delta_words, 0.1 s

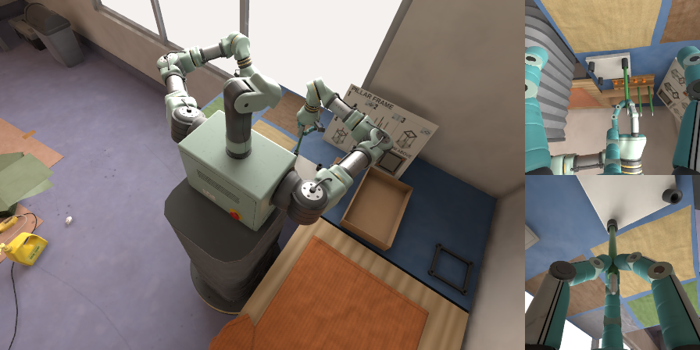R 239 883 777, -2 100 1, -100 -2 4, 5, tips 0 -10 146, 9 6 146, -10 6 146. L 39 835 914, 38 84 -39, 33 27 90, 142, tips 0 82 147, 71 -41 147, -71 -41 147. Base. Camera 1875, 6 85 53, 100 -7 0

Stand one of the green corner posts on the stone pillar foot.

R left 1 down 5 tipaway 0 open 19t500523485i469485475m530481473 L right 0 B500500500
